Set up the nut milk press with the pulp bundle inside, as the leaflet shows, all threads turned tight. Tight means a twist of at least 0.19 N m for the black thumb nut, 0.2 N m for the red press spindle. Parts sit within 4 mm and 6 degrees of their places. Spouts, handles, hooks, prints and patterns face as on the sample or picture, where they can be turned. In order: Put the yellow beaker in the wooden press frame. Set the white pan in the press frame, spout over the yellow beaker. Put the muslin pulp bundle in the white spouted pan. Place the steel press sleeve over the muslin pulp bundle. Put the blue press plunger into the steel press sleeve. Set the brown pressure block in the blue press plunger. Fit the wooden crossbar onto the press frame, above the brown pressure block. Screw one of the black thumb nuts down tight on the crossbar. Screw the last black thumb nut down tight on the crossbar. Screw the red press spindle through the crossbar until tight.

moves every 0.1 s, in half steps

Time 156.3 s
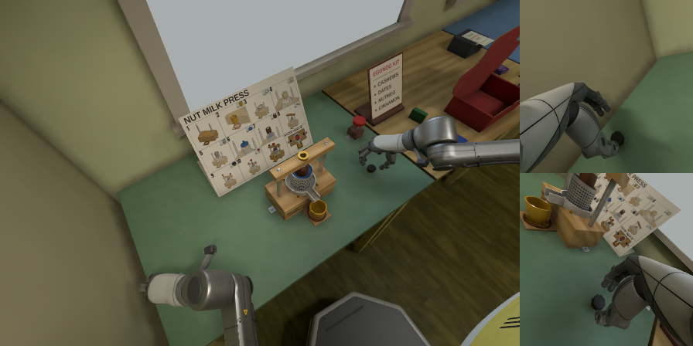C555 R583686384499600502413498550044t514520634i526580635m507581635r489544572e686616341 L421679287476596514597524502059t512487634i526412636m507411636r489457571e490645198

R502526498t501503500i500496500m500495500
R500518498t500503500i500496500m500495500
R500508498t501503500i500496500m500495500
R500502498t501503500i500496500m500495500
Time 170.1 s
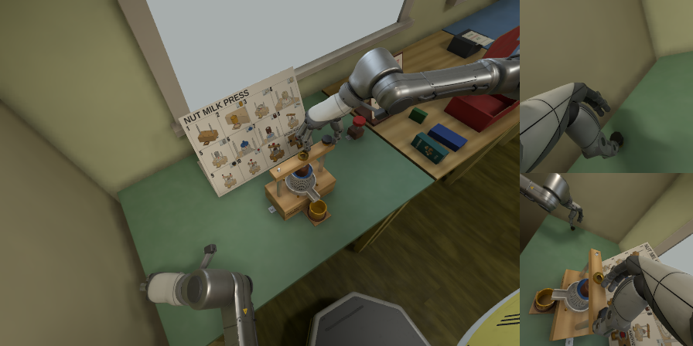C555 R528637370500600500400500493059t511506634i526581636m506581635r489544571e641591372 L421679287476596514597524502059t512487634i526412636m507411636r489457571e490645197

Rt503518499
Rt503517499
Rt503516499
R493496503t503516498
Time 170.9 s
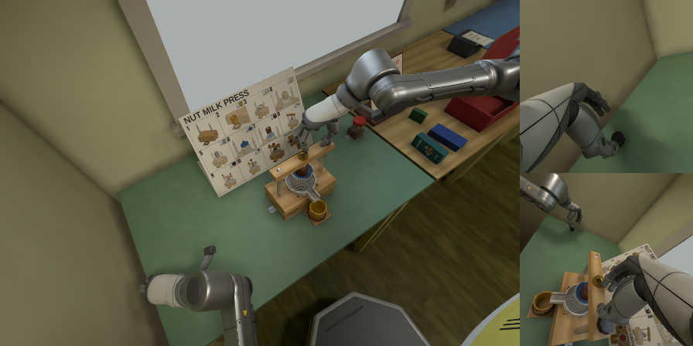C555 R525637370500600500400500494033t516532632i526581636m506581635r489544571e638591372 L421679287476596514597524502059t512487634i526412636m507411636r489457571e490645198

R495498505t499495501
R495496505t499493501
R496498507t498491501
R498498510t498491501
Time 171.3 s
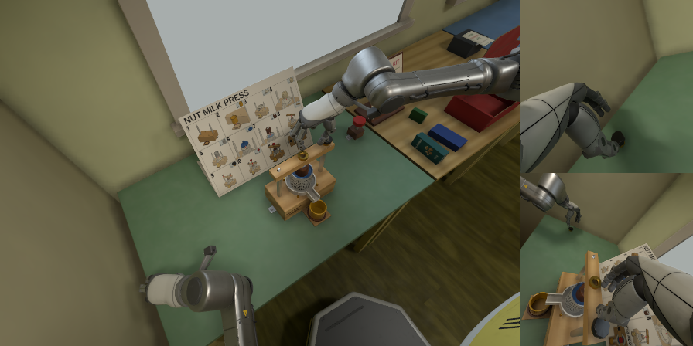C555 R523637371500600500400500493036t515529633i526581636m506581635r489544571e636591372 L421679286476596514597524502059t512487634i526412636m507411636r489457571e490645197

R499500512t498490501
R501500513t498488501
R506500511t498488501
R510500512t498487501
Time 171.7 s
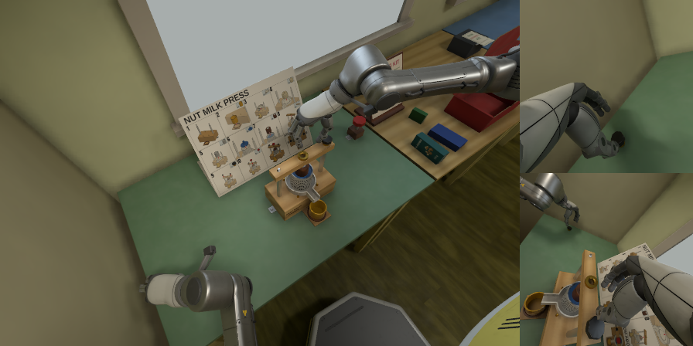C555 R522636373500600500400500493038t515527633i526581636m506581635r489544571e636590373 L421679286476596514597524502059t512487634i526412636m507411636r489457571e490645197

R512500513t497486501
R514500511t497484502
R516502510t497483502
R517502508t497482501
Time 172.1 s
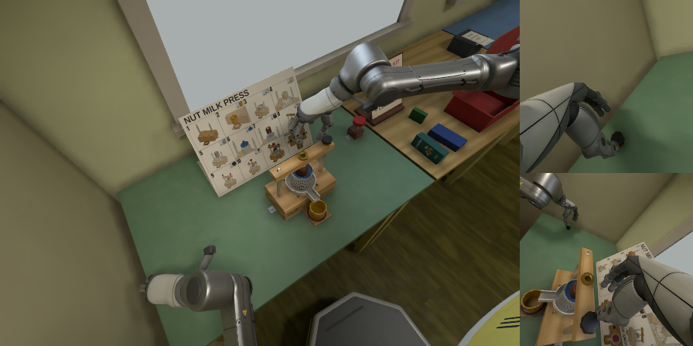C555 R523636376499600500400499493038t515527634i526581636m506581635r489544571e636590373 L421679287476596514597524502059t512487634i526412636m507411636r489457571e490645197

R520502504t497481501
R522502501t497480500
R525504497t497480500
R524502493t497483500
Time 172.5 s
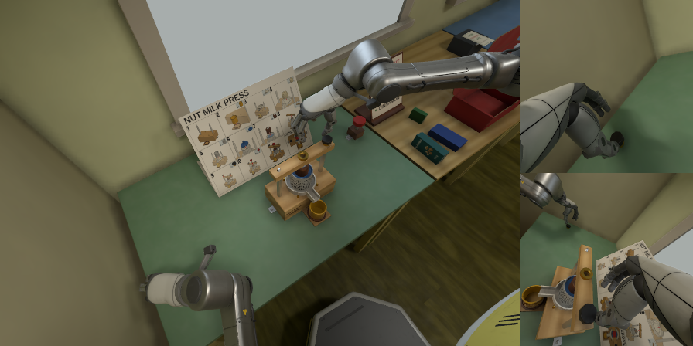C555 R526637378500600500400500493052t512513634i526581636m506581635r489544571e639589373 L421679287476596514597524502059t512487634i526412636m507411636r489457571e490645197

R519500490
R513500495t501506500
R509500498t502513500
Rt502513500
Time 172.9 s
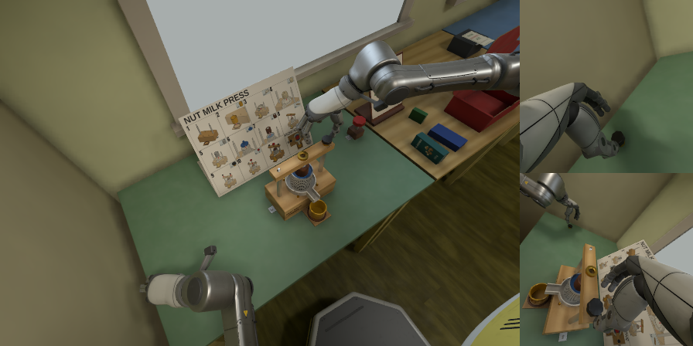C555 R528637377500600500400500493054t512511634i526581636m506581635r489544571e641590373 L421679286476596514597524502059t512487634i526412636m507411636r489457571e490645197

R504498499t502510500
Rt502510499
Rt502510499
Rt502510499
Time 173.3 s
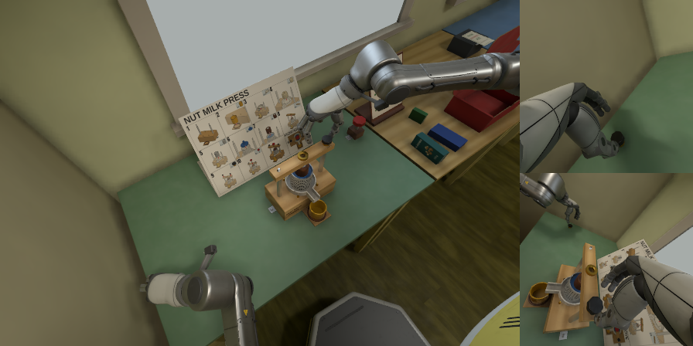C555 R529637377500600500400500493049t513516634i526581636m506581635r489544571e642590373 L422679287476596514597524502059t512487634i526412636m507411636r489457571e490645197

R504498501t500502500i500496500m500497500
R516498510t500501500i500494500m500495500
R528496504i500494500
R528498481t500499500i500494500m500495500
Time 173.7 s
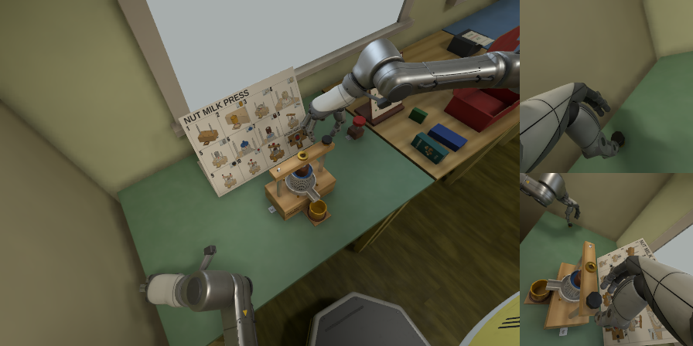C555 R532637378500600500400500493043t513517634i526575636m506577635r489544571e644589372 L421679287476596514597524502059t512487634i526412636m507411636r489457571e490645197

R522498472i500494500m500495500
R510498480i500493500m500495500
Ri500493500m500495500
Ri499498499m500495500
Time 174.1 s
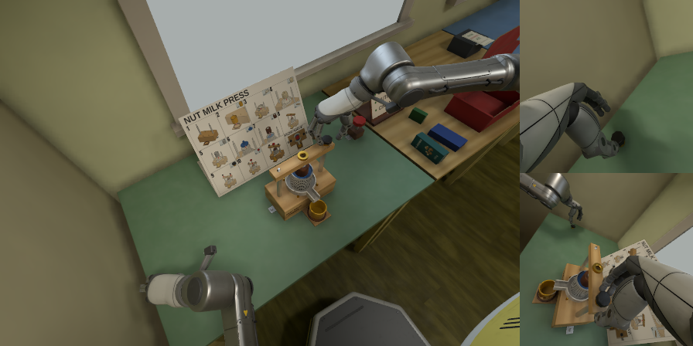C555 R534637375500600500400500493037t513517634i526569636m506571635r489544571e647590372 L421679286476596514597524502059t512487634i526412636m507411636r489457571e490645197

Rm500495500
Rm500495500
Rt501506499i500497499m500499499
Rt502520497i499491498m500493497r500500498
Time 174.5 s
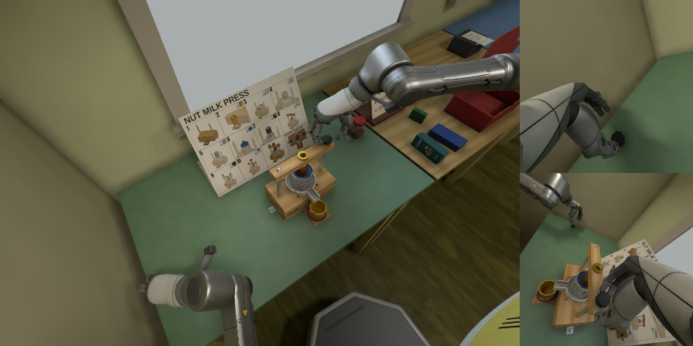C555 R534637375500600500400500493035t513518634i526569635m506568636r489544571e647590372 L421679287476596514597524502059t512487634i526412636m507411636r489457571e490645197

R504498499500508500500t503533492i498484495m500486493r500500497
R504498499500522500500t504539486i497479492m499481491r500500497
R504498499500534500500t503534486i496479491m499481490r500500497
R504498499500540500500t504536485i495476491m499478490r500500497
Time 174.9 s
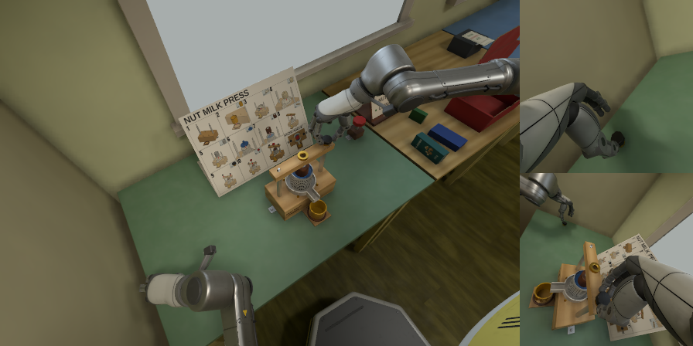C555 R534637375500600500400500507020t515530633i526566635m506567635r489544568e647592371 L421679287476596514597524502059t512487634i526412636m507411636r489457571e490645197

R504498499502540500500t504536486r500500497
R504498499502540500500t504536485r500500497
R507500497500540500500t504537484m495478489r500501497
R507500497500540500500t504538484r500501497
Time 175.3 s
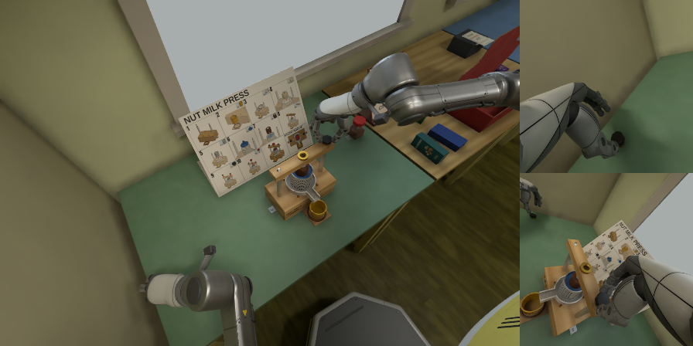C555 R534636375500600500406500535021t515529633i523566636m509566635r489544564e646598369 L421679287476596514597524502059t512487634i526412636m507411636r489457571e490645197

R507500497500540498500t504537484r500501497
R506500499500540498500t504537484i499475489r500501498
R506500499500540500500t503537484
R507500497502540500500t503537484r500502499
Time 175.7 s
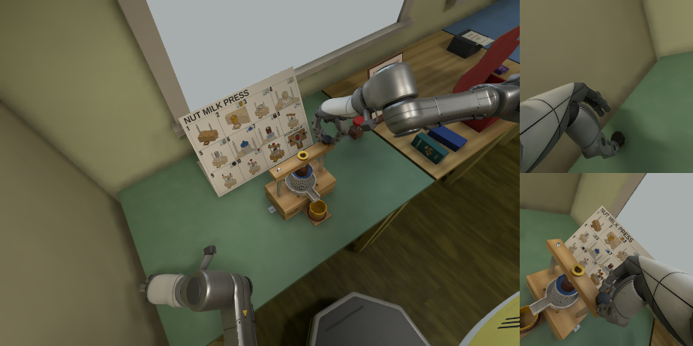C555 R534636375500600500420500561019t515530633i527565636m505565635r489545561e642604367 L421679287476596514597524502059t512487634i526412636m507411636r489457571e490645197

R505500497500540498500t503537484i495478490
R503500497500540498500t503536485
R503500497500540498500t503536485
R505500495500540500500t503537485e463512492
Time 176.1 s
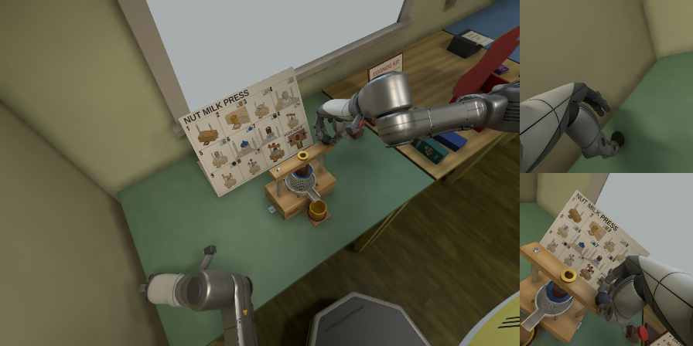C555 R534637375500600500441500581019t515530633i528564635m505565635r489547560e635608364 L421679287476596514597524502059t512487634i526412636m507411636r489457571e490645197

R503500495500542500500t503537485
R503500495500542500500t503537484i493478490
R503498495500532498500t503537484
R503500495500516498500t503536485i495476490
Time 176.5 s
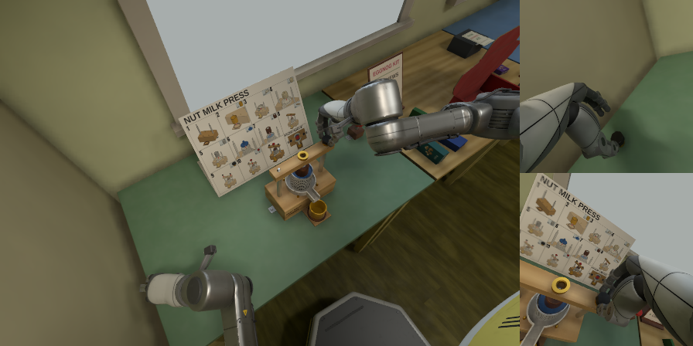C555 R534636375500600500465500594020t515530633i523567636m504565635r489547560e628611362 L421679287476596514597524502059t512487634i526412636m507411636r489457571e490645197

Rt503536485
Rt503536485
R503500497500500500500t502536485
Rt501521493i496487495m501489495
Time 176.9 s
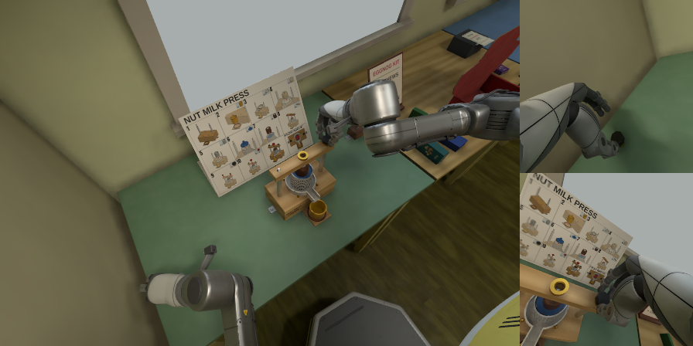C555 R534637375500600500468500595019t515529633i529564635m505564635r489547560e627611362 L421679287476596514597524502059t512487634i526412636m507411636r489457571e490645197

R503498495t500502500i499499500m500499500
Rt500499500i499501500m499500500
Ri500501500m499500500
Rm500500499
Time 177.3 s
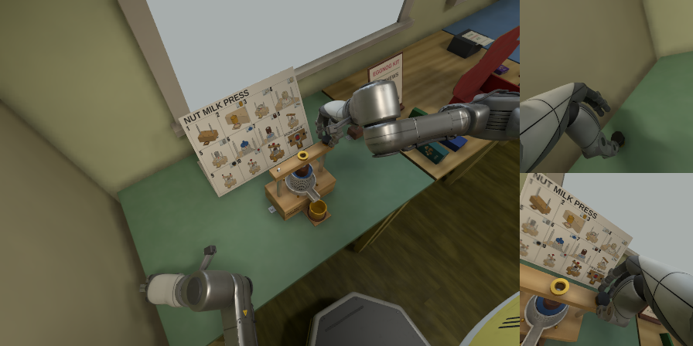C555 R534636375500600500468500595024t515528633i528567636m504567636r489547560e627611362 L421679287476596514597524502059t512487634i526412636m507411636r489457571e490645197

R503498497t500499499i500500499m500500499
Rt499496499i500503499m500503499
Rt499494500i500511499m501509499r500498505
Rt499492501i497514499m501514499r500497507
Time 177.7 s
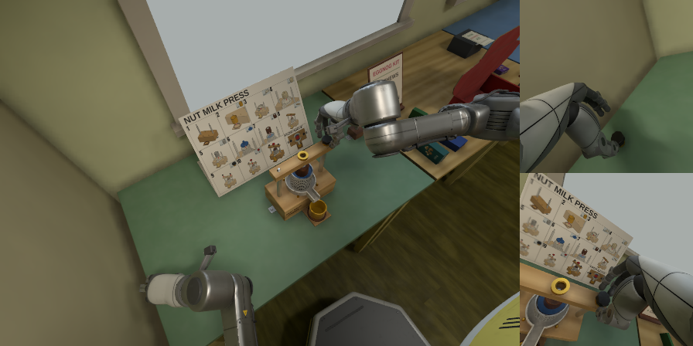C555 R534636375500600500467500595035t514523633i529574635m505574635r489546563e627611362 L421679287476596514597524502059t512487634i526412636m507411636r489457571e490645197

Ri497510500m502511500r500497507
Rt499497501m501505500r500499506
R502498502t500500501m501500501
R499500506r500500503
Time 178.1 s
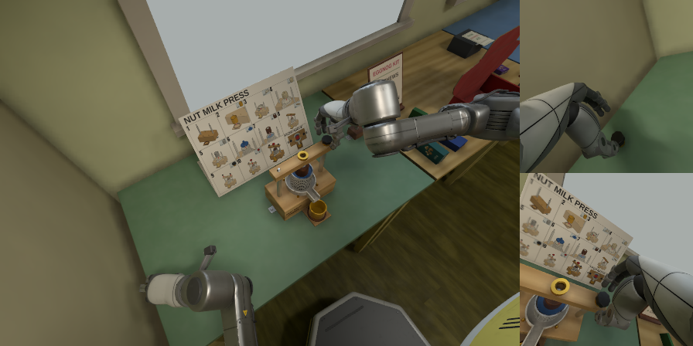C555 R534636375500600500467500595046t513519634i526582635m506581635r489544570e627611362 L421679287476596514597524502059t512487634i526412636m507411636r489457571e490645197

R498500508t500502500
R498500510t500501500
R498500510
R498500510
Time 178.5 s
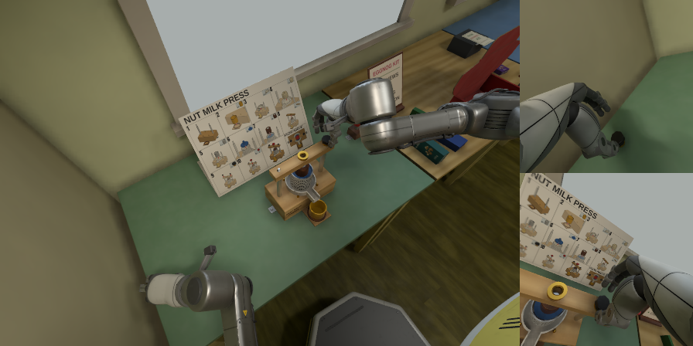C555 R533637377501600500467500595047t513519634i526581635m507581636r489544571e627611362 L421679287476596514597524502059t512487634i526412636m507411636r489457571e490645197

R498500508500498500500
R495500503500492500500t501503500
R494500501500484500500t501505500
R492500498500480502500t501507499
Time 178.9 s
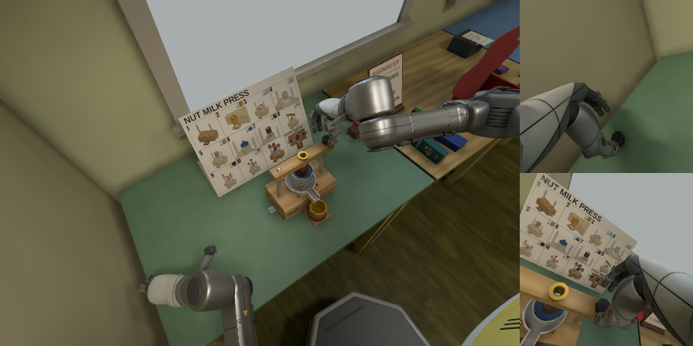C555 R532637378501600500460500592050t513515635i526581635m507581636r489544571e627610363 L421679286476596514597524502059t512487634i526412636m507411636r489457571e490645197

R491500496500480502500t501508499
R491500496500480500500t502510499
R490498498502478500500t502510499e509486508
R490498500502478502500t502511499e510484508
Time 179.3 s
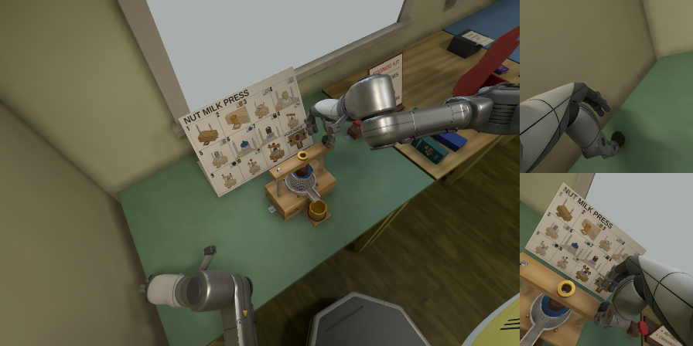C555 R529637376501600500447500585049t513516634i526581635m507581636r489544571e628608364 L421679286476596514597524502059t512487634i526412636m507411636r489457571e490645198

R492498500500478502500t502512499
R491498502500478502500t502512499
R491498504500476500500t502513499
R493500505500474500500
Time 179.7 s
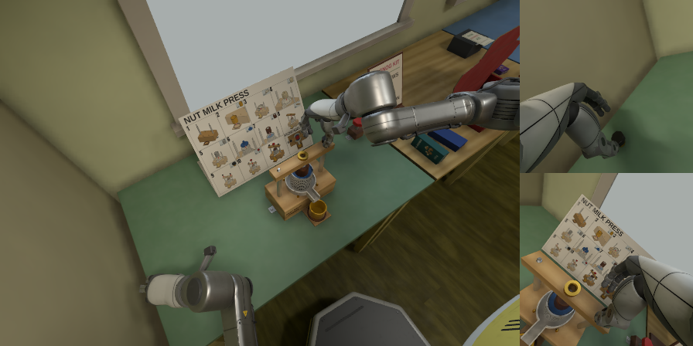C555 R526637376501600500434500575048t513518634i526581635m507581636r489544571e630606365 L421679286476596514597524502059t512487634i526412636m507411636r489457571e490645198

R492500507500472502500t502513499
R494498509500468502500t502513498
R494498509502466500500t502513498
R496498511502464500500t502513498
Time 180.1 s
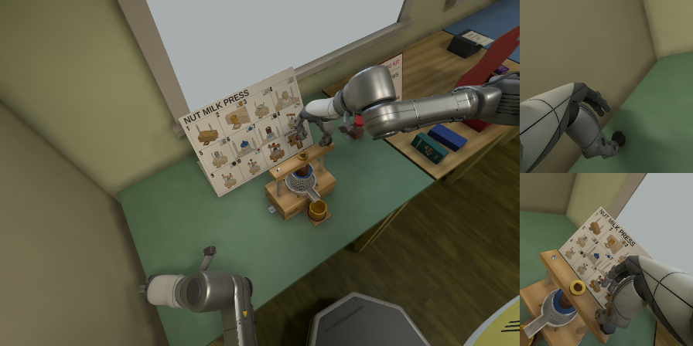C555 R524637376501600500419500559039t515526633i526581635m507581636r489544571e632603367 L421679286476596514597524502059t512487634i526412636m507411636r489457571e490645198

R499498514502464500500
R500498508500464502500t500499500
R500498500500464502500t499492501
R501496496500464502500t498490502
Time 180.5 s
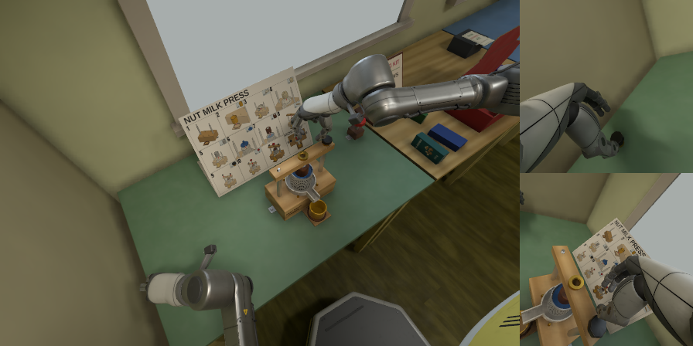C555 R523637378500600500407500536036t515529633i526581635m507581636r489544571e635599369 L421679287476596514597524502059t512487634i526412636m507411636r489457571e490645198

R505498497500466500500t498489502
R508498502500466500500t498489501
R512500502498466500500t498488501
R512500501498478502500t498487501
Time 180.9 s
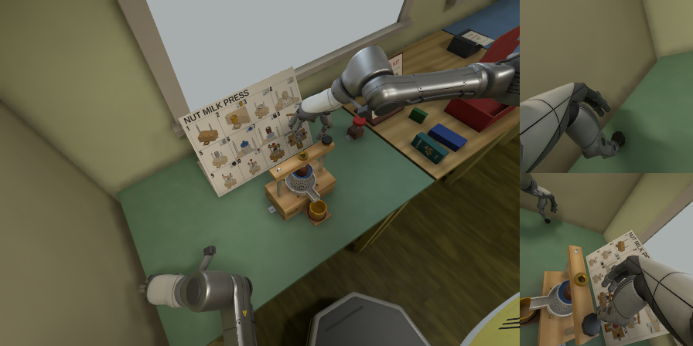C555 R523636378500600500401500512038t515527633i526581635m507581636r489544571e636594371 L421679286476596514597524502059t512487634i526412636m507411636r489457571e490645197

Rt498486501
Rt497484501
R509502498t497483501
R506502499500500498500t497482501
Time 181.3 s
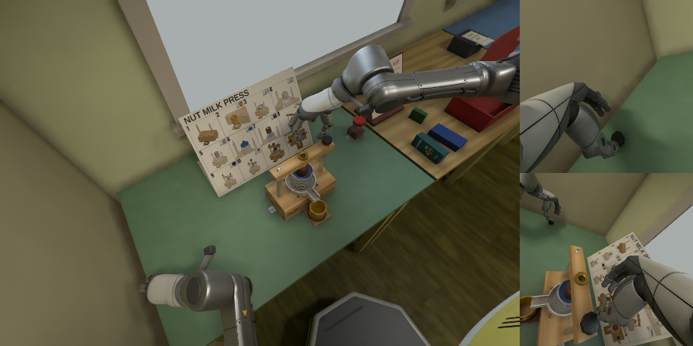C555 R523636378499600500401499511039t515526633i526581635m507581636r489544571e637593371 L421679287476596514597524502059t512487634i526412636m507411636r489457571e490645197

R493502503t497481501
R480502506t497481501
R495500513500496500500t497484500
R520500521500490500500t499492500e513482507
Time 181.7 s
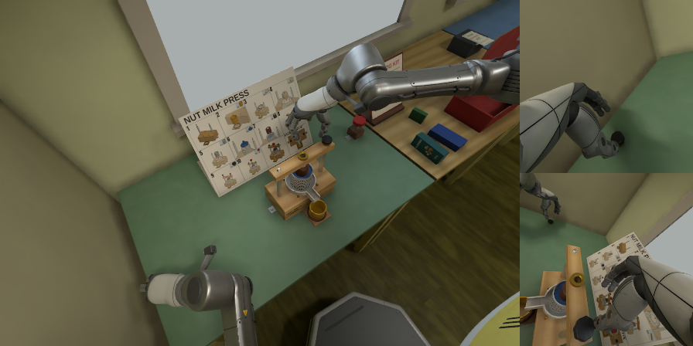C555 R521637380500600500400500509057t512508634i526581635m507581636r489544571e634592372 L421679287476596514597524502059t512487634i526412636m507411636r489457571e490645197

R541498517500488500500t500499500
R548498506500488500500t502510500
R547498490500488500500t502513500
R543498479500488500500
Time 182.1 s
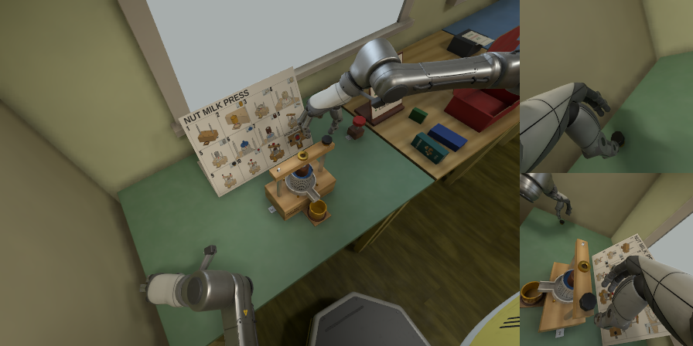C555 R530637381500600501400500499048t513517634i526581635m507581636r489544571e642589373 L421679287476596514597524502059t512487634i526412636m507411636r489457571e490645197

R533498468500488500500
R524500462498490500500
R514500472498494500500t500501500
hold
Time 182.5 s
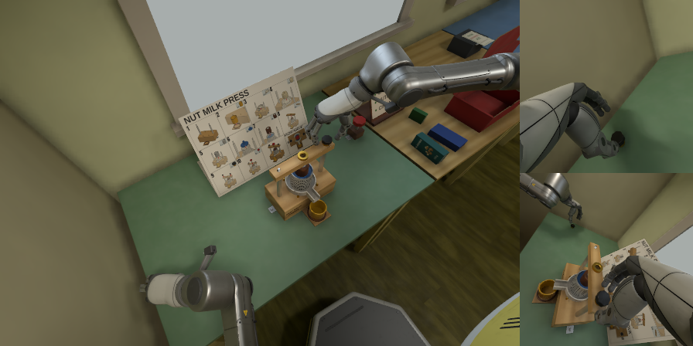C555 R534637375500600500400500494045t513520634i526581635m507581636r489544571e647589372 L421679287476596514597524502059t512487634i526412636m507411636r489457571e490645197

hold
hold
hold
R503498497t500502500m500498500
R501500496500498500500t501506500i500496501m500495500
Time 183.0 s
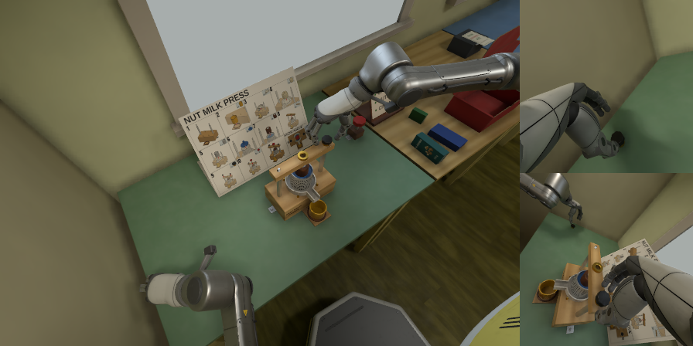C555 R534637375500600500400500494045t514520634i526581635m507581636r489544571e647589372 L421679287476596514597524502059t512487634i526412636m507411636r489457571e490645197

Rm500495500
Rt501505500i500495500m500494500
Rt501505500i500493500m500494500
Rt501505500i500493500m500494500
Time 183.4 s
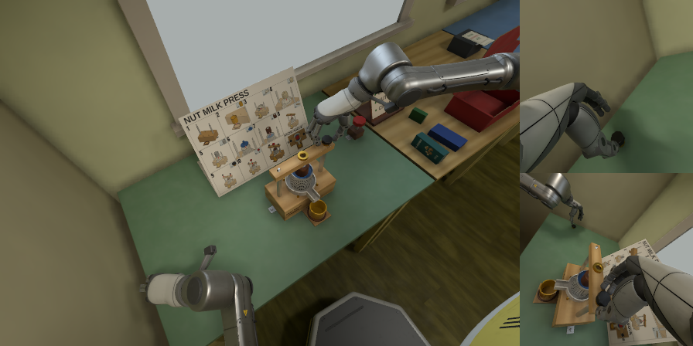C555 R534637375500600500400500493031t515527635i526575636m506573636r489544571e647589372 L421679287476596514597524502059t512487634i526412636m507411636r489457571e490645197

Rt501505500i500494500m500494500
Rt500500499i500493500m500494500
R502498498i500493499m500499499
Rt501509498i499495499m500496498
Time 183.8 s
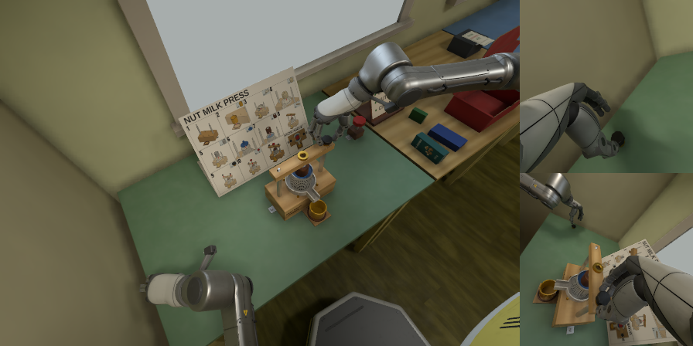C555 R534637375500600500400500493025t515527634i526568636m506569636r489544571e647589372 L421679287476596514597524502059t512487634i526412636m507411636r489457571e490645197

Rt503527493i498489496m500489495r500500498
R504498499502502500500t505540485i497483493m499482492r500500497
R502498498502516500500t504532488i498485494m499485494r500500497
R500498498500528500500t503531488r500500497
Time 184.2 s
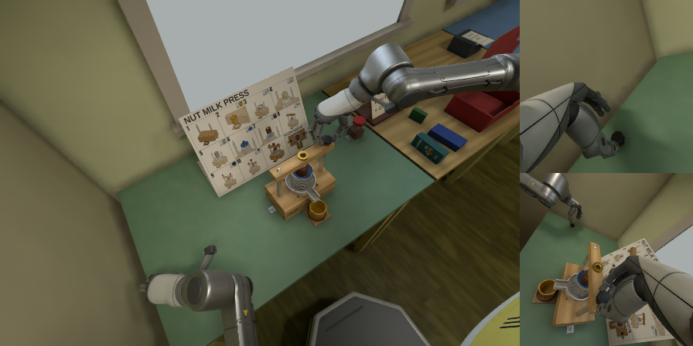C555 R534637375500600500400500497021t515531634i526568636m506568635r489544568e647590372 L421679287476596514597524502059t512487634i526412636m507411636r489457571e490645197

R500498498500534500500t503532487i497484494m500485493r500500497
R500498498500536502500t504536485i496482493m500482492r500500497
R500498498500538502500t505540482i496480492m499481491r500500497
R502498498500538500500t505542480i496479491m499480490r500501497
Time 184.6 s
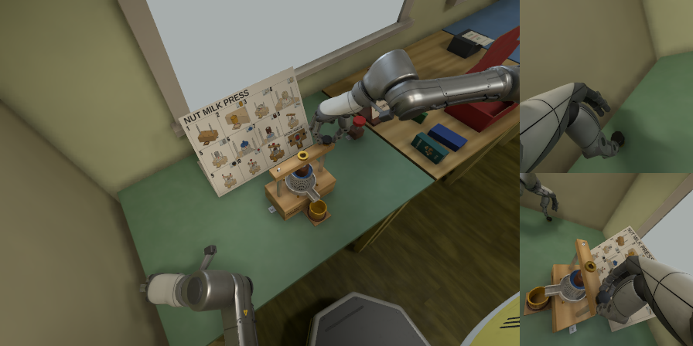C555 R534637375500600500403500522021t515531634i526568635m507568635r489544565e647595370 L421679287476596514597524502059t512487634i526412636m507411636r489457571e490645197

R500498498500536500500t505542480r500501497
R500498498502536500500t505541481r500501497
R501498496502536500500t505542480i496479492r500501498
R501498496500538500500t505542480
